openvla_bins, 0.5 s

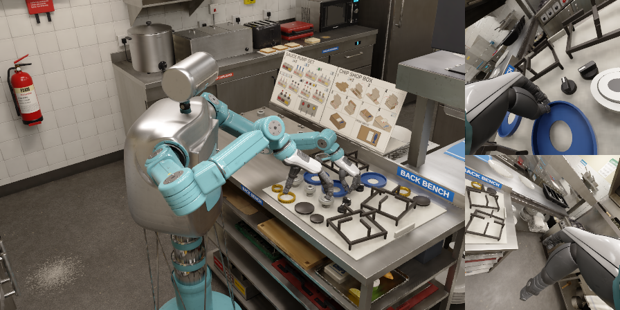R 209 103 1244, 5 88 47, 98 6 -21, 96, tips 15 -12 123, 21 106 124, 4 106 125. L 460 136 1759, 5 88 47, -88 -18 43, 0, tips 15 -42 123, 21 -53 125, 3 -53 124. Base. Camera 1006, -5 -88 -47

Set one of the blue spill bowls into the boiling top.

128 128 128 128 128 128 255 128 128 128 128 128 128 128 128 128 116 54 137 128 128 128 1 128 128 128 128 128 128 128 128 128 128 128 128
